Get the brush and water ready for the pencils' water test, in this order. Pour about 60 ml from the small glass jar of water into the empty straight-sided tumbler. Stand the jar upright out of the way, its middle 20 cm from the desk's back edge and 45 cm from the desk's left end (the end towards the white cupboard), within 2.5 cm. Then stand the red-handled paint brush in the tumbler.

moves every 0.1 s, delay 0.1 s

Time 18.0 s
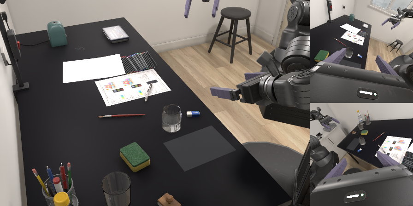C537 R545620567476554419409516537110e644567615 L551619433462545580588492547110e654573411

hold
L499501502
L495503505
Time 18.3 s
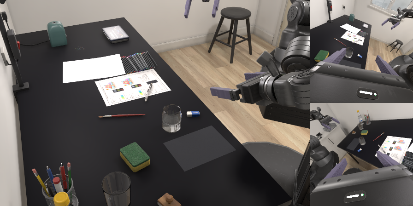C537 R545620567476554419409516537110e643567615 L551619434462545580588492547110e653573411

L489507511499499500500
L482511518498497499500
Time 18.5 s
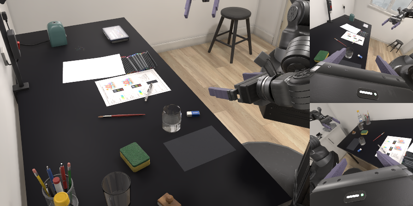C537 R545620567476554419409516537110e643567615 L548621436461546580588492547110e652572410

L476515524496494498500
L471518528495492498500e488490501
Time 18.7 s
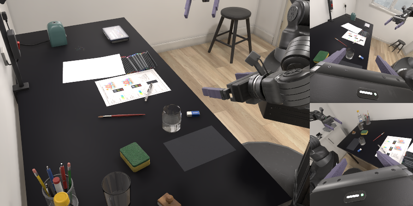C537 R545620567476554419409516537110e643567615 L544623440460548578586491550110e651571410

L469520530494492498500e484489499
R501499500 L468521530494492498500e478486500
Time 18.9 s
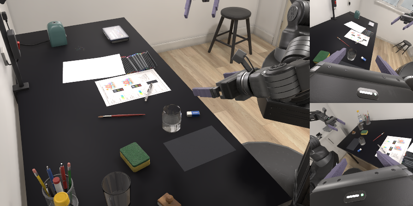C537 R545620567476554419409516537110e643567615 L536629448456553573582492556110e646568410

L467521530494491498500e473484501
L468521531494491498500e469483501
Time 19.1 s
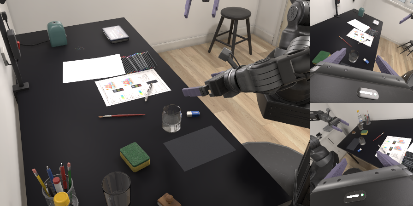C537 R545620567476554419409516537110e644567615 L530633453453556569580493560110e643566410

L469521530494491498500e464483502
L469523529494491498500
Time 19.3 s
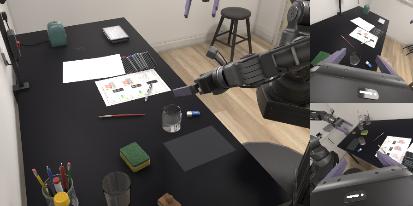C537 R545620567476554419409516537110e644567615 L521639462450561562575495566110e631560410

L472529525494491498500
L478537520494491498500
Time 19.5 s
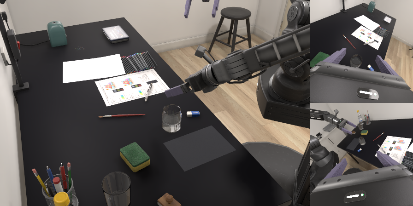C537 R545620567476554419409516537110e644567615 L515645467447564556570496571110e620557412

L485538513494492499500
L492536506495494499500
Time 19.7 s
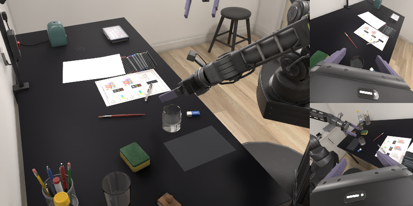C537 R545620567476554419409516537110e644567615 L512652470445567551567498574110e615556412

L497528501497496499500
L500518500
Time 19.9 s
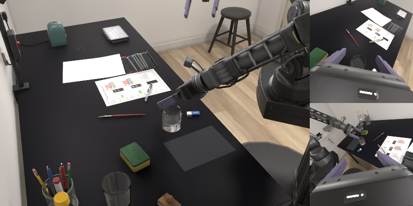C537 R545620567476554419409516537110e644567615 L510661471444569546563500577110e605559409

L501509500
hold
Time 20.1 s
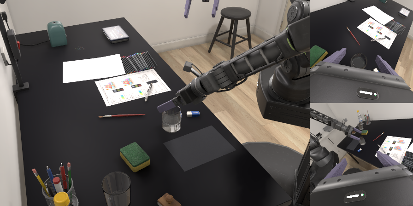C537 R545620567476554419409516537110e644567615 L510663471444569546563500578110e604561407

hold
hold
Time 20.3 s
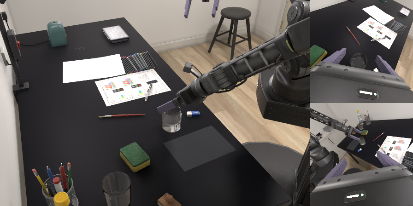C537 R545620567476554419409516537110e644567615 L510663471444569546563500578110e604561408

hold
hold
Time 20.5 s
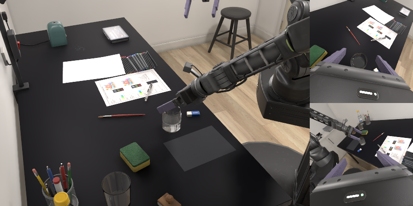C537 R545620567476554419409516537110e644567615 L510663471444569546563500578110e604561408

L502499499
hold
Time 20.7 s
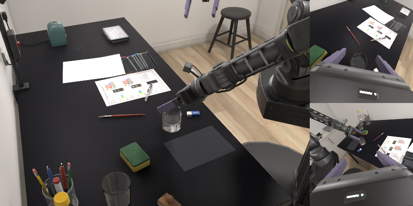C537 R545620567476554419409516537110e644567615 L510663471444569546563500578110e604561408

hold
hold
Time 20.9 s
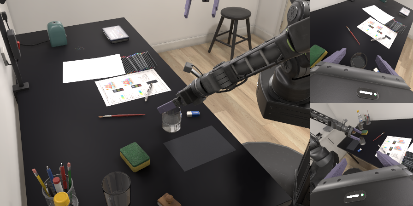C537 R545620567476554419409516537110e644567615 L510663471444569546563500578110e604561408

L501503500
L501509500
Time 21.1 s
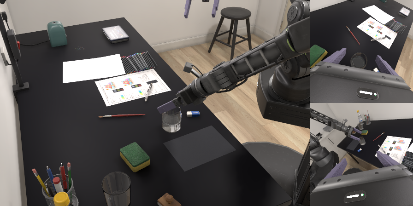C537 R545620567476554419409516537110e644567615 L510664471444569546563500578110e604562407

L501519499
L502528499500499500500
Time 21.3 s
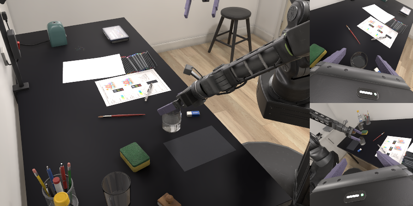C537 R545620567476554419409516537110e644567615 L510668471444569546563500578110e601565404

L502533499
L502533500500500500478
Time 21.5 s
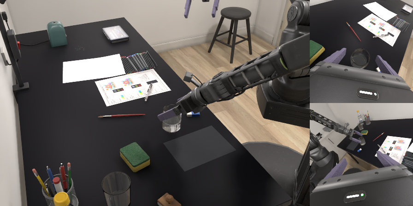C537 R545620567476554419409516537110e644567615 L511676471443569545562500578110e598573399

L501526500
L501516499
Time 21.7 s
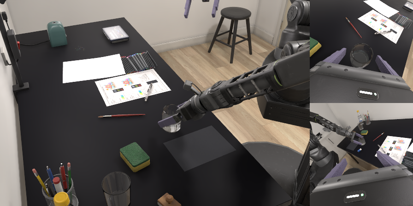C537 R545620567476554419409516537110e644567615 L511682471443569546563500578110e595580396

L501509499
L501504500
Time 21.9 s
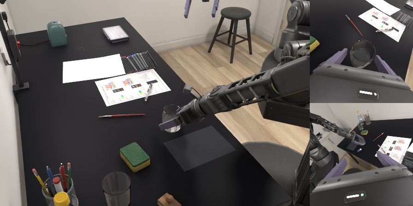C537 R545620567476554419409516537110e644567615 L511684471443569546563500578092e595582395

L501501500
hold
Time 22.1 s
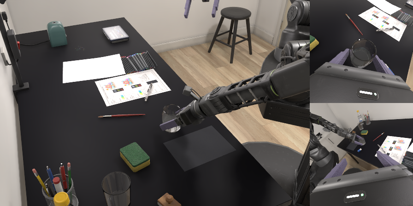C537 R545620567476554419409516537110e644567615 L511685471443569545563500578088e594582395

L501499500
L501499500500500500460
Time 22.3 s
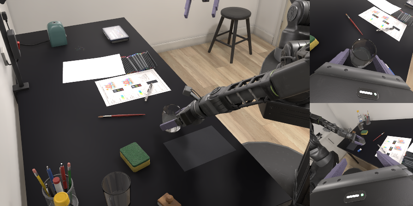C537 R545620567476554419409516537110e644567615 L511685471443569545563500578088e594582395

L501499500500500500460
L501499500500500500460
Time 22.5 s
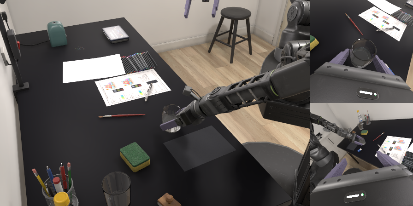C537 R545620567476554419409516537110e644567615 L511685471444569545563500578088e594582395

hold
L501499500500500500460
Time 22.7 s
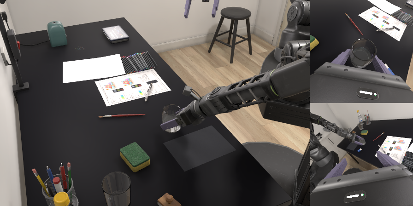C537 R545620567476554419409516537110e644567615 L511685471444569545563500578072e594582395

L501499500500500500460
L501499501500500500490
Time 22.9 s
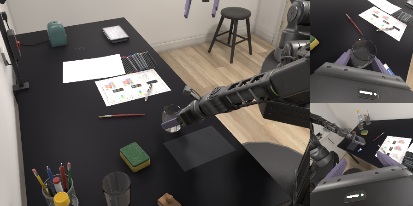C537 R545620567476554419409516537110e644567615 L511685471444569545563500578071e594582395

L501499500500500500490
L501499500500500500490
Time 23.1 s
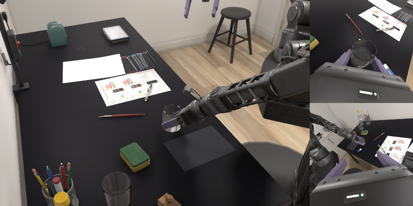C537 R545620567476554419409516537110e644567615 L511685471444569545563500578071e594582395

hold
hold
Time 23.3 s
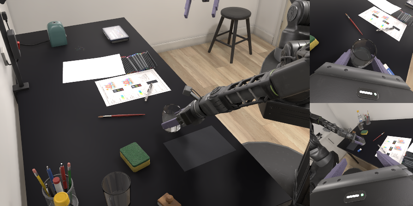C537 R545620567476554419409516537110e644567615 L511685471444569545562500578071e594582395

hold
hold
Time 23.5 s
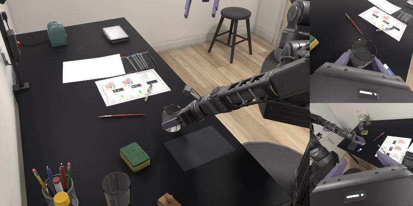C537 R545620567476554419409516537110e644567615 L511685471444569545562500578071e594582395

L501498500
L500496500
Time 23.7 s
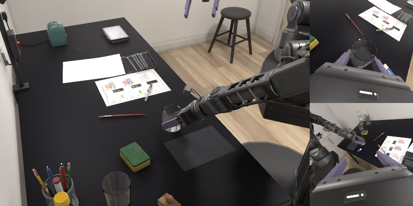C537 R545620567476554419409516537110e644567615 L511685471444569545562500578071e594582395

L500492500
L500488499
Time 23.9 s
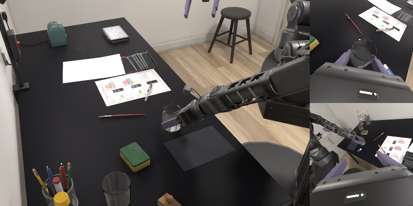C537 R545620567476554419409516537110e644567615 L510684471444569545562500578071e594581395

L496477497500498500500
L489467496500495500500
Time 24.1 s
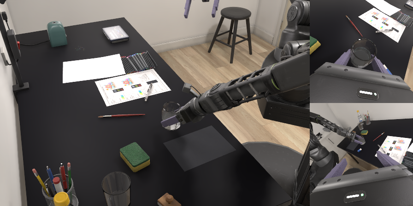C537 R545620567476554419409516537110e644567615 L509679470443569544561500579071e596575398

L480470495500489500500
L473478493500484501500e490482517
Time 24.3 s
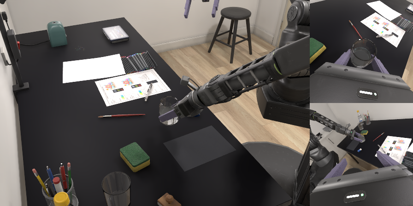C537 R545620567476554419409516537110e644567615 L505672469440570540555500584071e596569403

L470486492500482501500e483490514
L470493492500482501500e478497512
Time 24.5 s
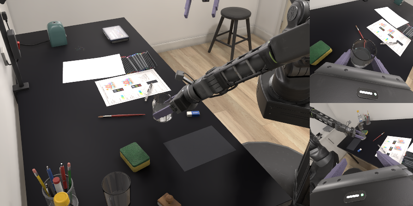C537 R545620567476554419409516537110e644567615 L500670468436569533546500589071e594567405

L470496492500482501500
L470496492500482500500
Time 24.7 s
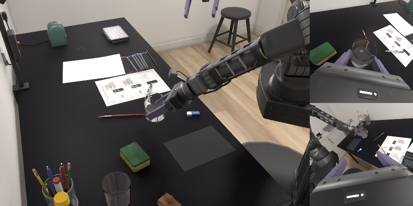C537 R545620567476554419409516537110e644567615 L491669466431569522530500595071e586566409

L471497491500482500500
L472497490500482500500
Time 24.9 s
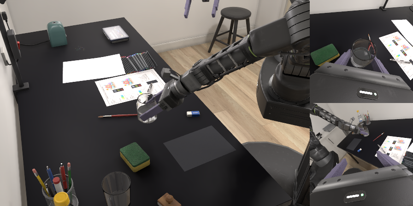C537 R545620567476554419409516537110e644567615 L486668464429569514520500598071e583566410

L473497487500482500500
L474497485500482501500
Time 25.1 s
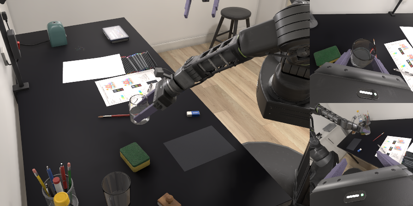C537 R545620567476554419409516537110e644567614 L478668461428570502502500600071e575570412

L477497481500482501500
L480497477500482500500
